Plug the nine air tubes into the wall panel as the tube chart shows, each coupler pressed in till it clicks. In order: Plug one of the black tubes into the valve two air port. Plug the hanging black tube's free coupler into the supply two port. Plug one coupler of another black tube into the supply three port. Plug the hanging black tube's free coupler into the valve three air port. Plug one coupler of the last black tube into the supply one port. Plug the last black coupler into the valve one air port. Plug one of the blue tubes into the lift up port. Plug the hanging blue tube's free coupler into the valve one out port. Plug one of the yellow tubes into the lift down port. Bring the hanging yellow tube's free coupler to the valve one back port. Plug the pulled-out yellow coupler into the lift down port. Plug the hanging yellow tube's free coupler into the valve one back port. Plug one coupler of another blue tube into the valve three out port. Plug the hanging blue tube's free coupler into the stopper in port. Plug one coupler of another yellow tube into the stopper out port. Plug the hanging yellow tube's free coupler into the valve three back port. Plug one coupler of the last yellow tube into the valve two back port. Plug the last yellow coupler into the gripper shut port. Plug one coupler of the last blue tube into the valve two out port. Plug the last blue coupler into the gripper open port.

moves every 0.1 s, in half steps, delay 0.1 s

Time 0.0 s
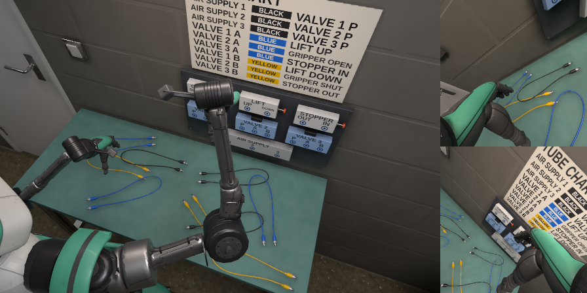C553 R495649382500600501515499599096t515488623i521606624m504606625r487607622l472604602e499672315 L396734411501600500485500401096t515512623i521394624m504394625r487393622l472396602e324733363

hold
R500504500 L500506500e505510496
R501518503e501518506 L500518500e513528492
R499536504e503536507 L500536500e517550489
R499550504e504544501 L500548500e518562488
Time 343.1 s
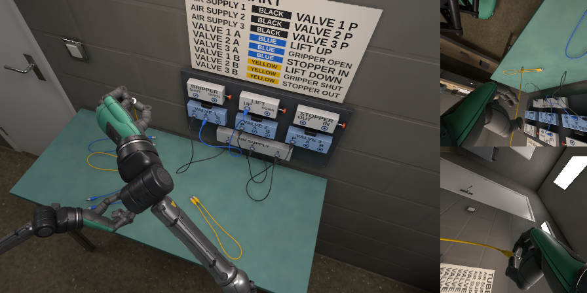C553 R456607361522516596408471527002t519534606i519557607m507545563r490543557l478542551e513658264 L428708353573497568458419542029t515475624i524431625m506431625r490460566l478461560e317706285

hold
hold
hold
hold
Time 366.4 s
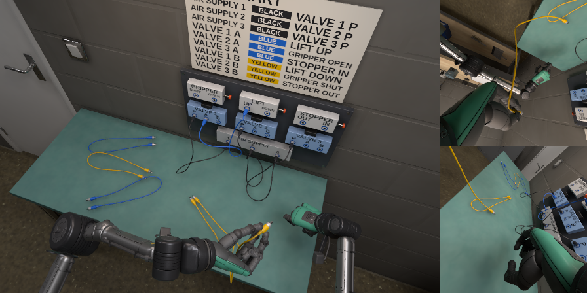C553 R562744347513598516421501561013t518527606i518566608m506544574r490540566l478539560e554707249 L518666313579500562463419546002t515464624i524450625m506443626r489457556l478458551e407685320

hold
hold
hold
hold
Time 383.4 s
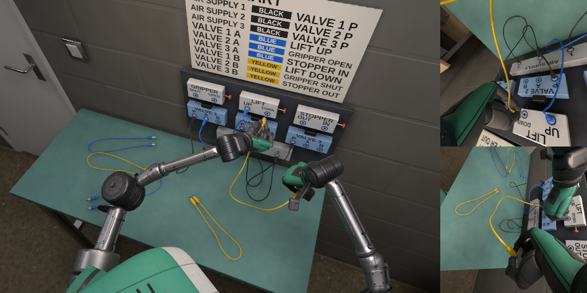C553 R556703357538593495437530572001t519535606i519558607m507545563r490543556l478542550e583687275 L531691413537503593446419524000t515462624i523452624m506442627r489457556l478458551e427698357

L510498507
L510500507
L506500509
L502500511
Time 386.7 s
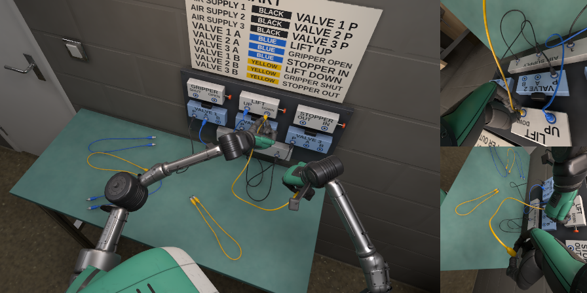C553 R556703357538593495437530572001t518535606i519558607m507545563r490543556l478542550e583687275 L532691415535500594445419521000t515463625i525448626m506447626r490460566l478461560e429698356

Lt501483495i497507497m499506496r500500497l501500497
Rt502507497 Lr500500497
Lm499507496r500500497l501499497
Lr500500497
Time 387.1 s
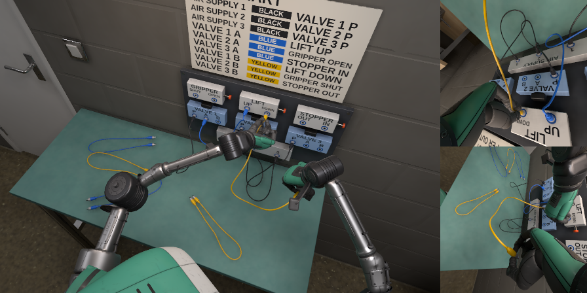C553 R556703357538593495437530572001t518535606i519558607m507545563r490543556l478542550e583687275 L532691415535500594445419521000t514462625i524452625m506448626r490460564l479461557e429698356

Lr500500497l500500498
L501500506r500500497l500500498
hold
L500500507r500499497l500499498
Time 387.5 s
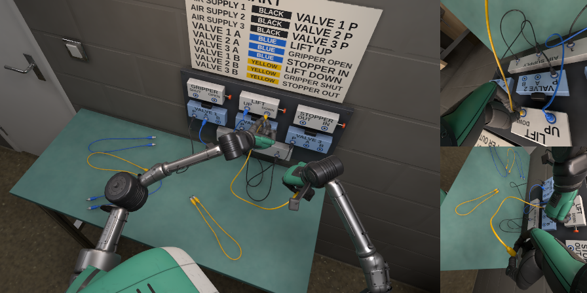C553 R556703357538593495437530572001t519535606i519558607m507545563r490543556l478542550e583687275 L532691415535500594445419521000t514462625i523452625m505448625r490460560l479460554e429698356

hold
hold
Lr500499498l500499499
L500502507
L502504508
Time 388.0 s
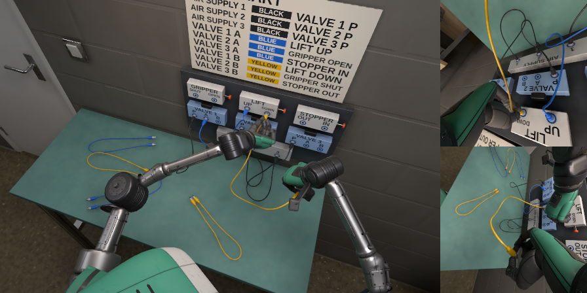C553 R556703357538593495437530572001t519535606i519558607m507545563r490543556l478542550e583687275 L532691415535500594445419521000t514462625i523452625m505448625r490459557l478459552e429698356

L502504511r499499499l500500499
L503504517
L504504519
L503504521
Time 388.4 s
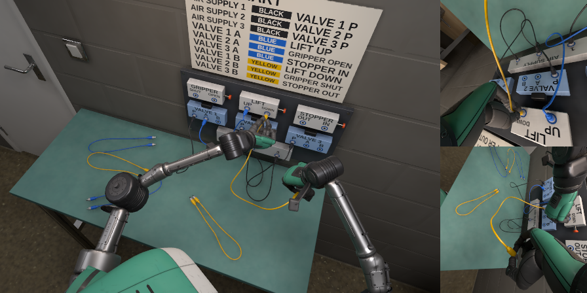C553 R556703357538593495437529572001t519535606i519558607m507545563r490543556l478542550e583687275 L533691415536500593445419521000t514462625i523453625m505448625r490458556l478458551e429698356

L503504521
hold
hold
hold
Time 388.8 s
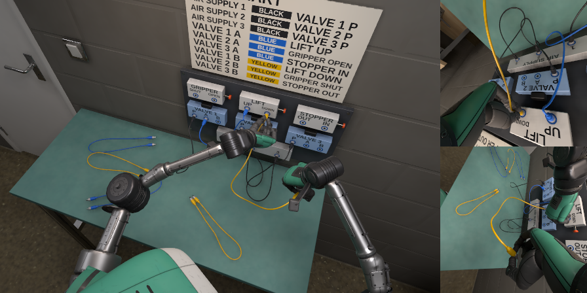C553 R556703356538593495437529572001t519535606i519558607m507545563r490543556l478542550e583687275 L533691416536500593445419521000t513462625i523453625m505448625r489457556l478458551e430698356

L499502509
L496502502
L496502499
L495500497
hold
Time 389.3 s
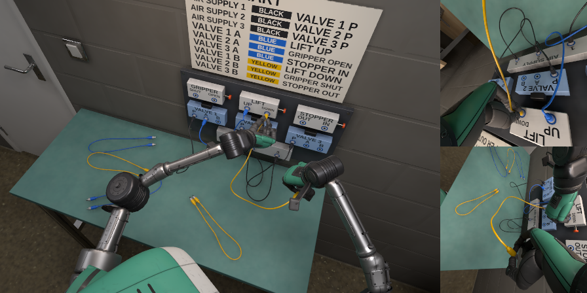C553 R556703357537593495437530572001t519535606i519558607m507545563r490543556l478542550e583687275 L533691416535500594445419521000t514462625i523453625m505448625r489457556l478458551e429698356

hold
hold
hold
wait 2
Lt503487496i500501500m500506497r500500501l500500501
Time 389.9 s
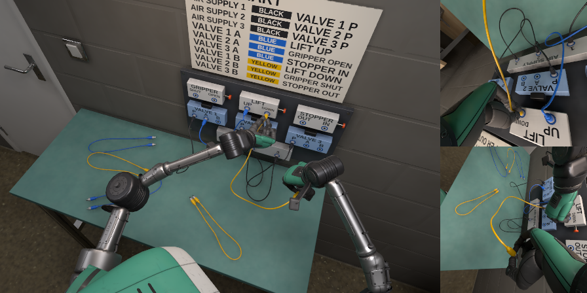C553 R556703357537593495437530572001t519535606i519558607m507545563r490543556l478542550e583687275 L533691416535500594445419521000t514462625i523453625m505448626r489457556l478458551e429698356

Lt502498498i501493501m501497499r501502503l501500503
Lt501510500i501485502m501489499r501502506l501502507
Lt501515500i500483501m501490499r500502509l501502504
Li500483498m501486500l500501502
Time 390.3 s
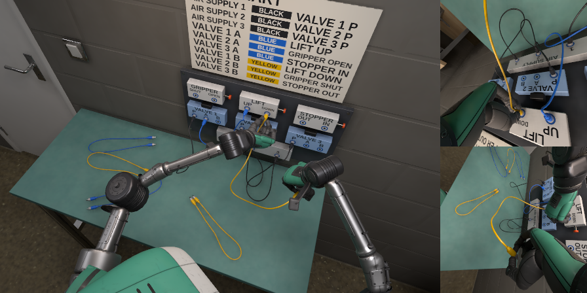C553 R556703357538593495437530572001t519535606i519558607m507545563r490543556l478542550e583687275 L532691416535500594445419521008t515466624i524444627m506441625r490460560l478460555e429698356

L501500498i500490498m500492500l500500502
Lt500502500i500496499m500496500
hold
Ll500500501e500492500
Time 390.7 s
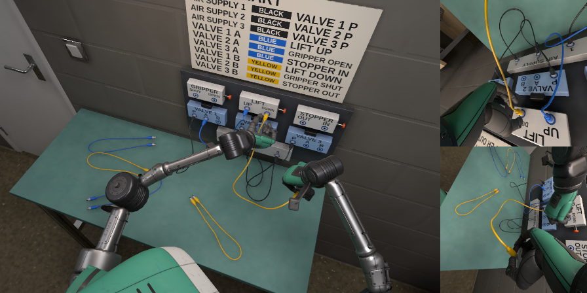C553 R556703357538593495437530572001t519535606i519558607m507545563r490543556l478542550e583687275 L532691416535500594445419521029t515475624i524431625m506431625r490460566l478460558e429698356

L498498496
L493498486l501500501
L489500469
L485500454
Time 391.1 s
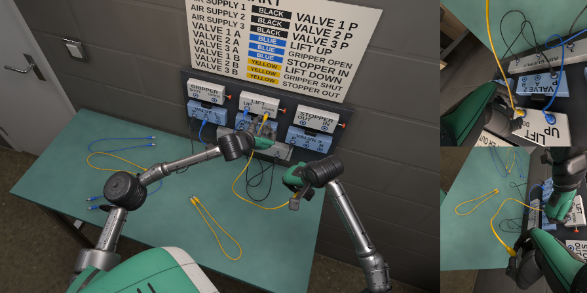C553 R556703357537593495437530572001t519535606i519558607m507545563r490543556l478542550e583687275 L532691414535500594445419521029t515475624i524431625m506431625r490460566l479460559e428698356

L478498438l500501501
R490506508 L472506426500504500500
R473520523 L466522420500514500500
R456532538 L460534414500524500500
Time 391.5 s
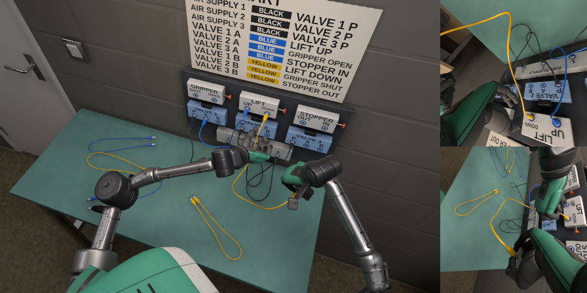C553 R555704358537593495437529572001t519535606i519558607m507545563r490543556l478542550e583687276 L527693400538500593445419522029t515475624i524431625m506431625r490460566l479461560e421699358

R444542549 L456538409501526498500
R439544553 L456540407501528498500e427524495
R438546555 L458540403500528500500
R445540548e470498545 L473544406500528500500
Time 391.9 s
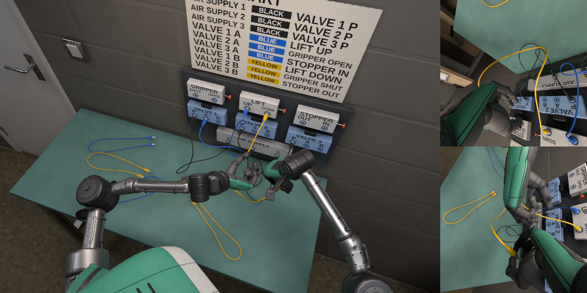C553 R543713369538592494437530572001t519535606i519558607m507545563r490543556l478542550e578688285 L518701380555498583450419531029t515475624i524431625m506431625r490460566l478461560e405705358

R456534538e475500534 L503548411501530498500e477518495
R472518525 L525544428501528498500e498524499
R489508510 L536534452500522500500
R501500503 L532520473500514500500
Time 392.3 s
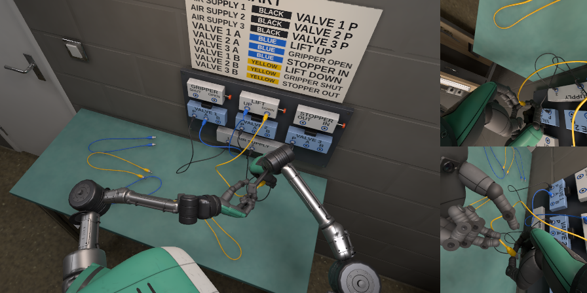C553 R535719376538592494437530572001t519535606i519558607m507545563r490543556l478542550e572688293 L519710363570497571456419540029t515475624i524431625m506431625r490460566l478461560e399710357

L519512486
L507504493500504500500
R498498499 L501502498
Rt500507497i501491495
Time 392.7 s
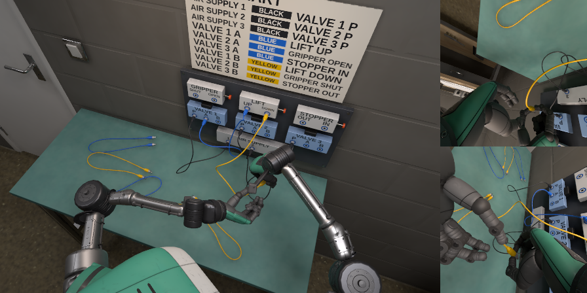C553 R535719377537593495437530572001t519535606i519558607m507545563r490543556l478542550e572688293 L523712360574497567459419542029t515475624i524431625m506431625r490460566l478461560e402712357

hold
hold
hold
hold
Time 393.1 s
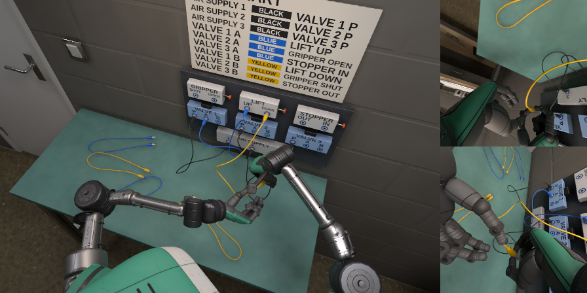C553 R535719376537593495437530572001t519535606i519557607m507545563r490543556l478542550e572688293 L523713360574497567459419542029t515475624i524431625m506431625r490460566l478461560e401712357

hold
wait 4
L516494520493504510500
L531488537486510517500
L531494540490508512500
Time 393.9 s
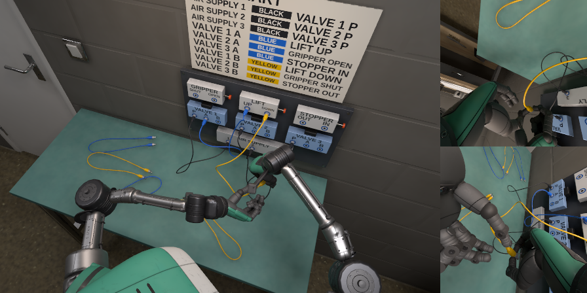C553 R535719376538593495437530572001t519535606i519557607m507545563r490543556l478542550e572688293 L525712363575503566463419545029t515475624i524431625m506431625r490460566l478461560e403711358

L521506533
L508512524
L497512519
L493510514
